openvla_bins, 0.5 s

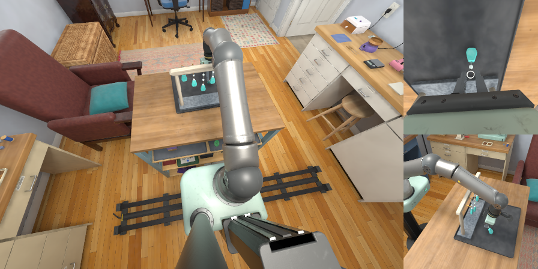R 53 -359 860, 5 63 78, 98 -18 9, 20. Camera 688, 0 -45 -89

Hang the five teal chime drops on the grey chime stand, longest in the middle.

128 93 61 159 122 131 42
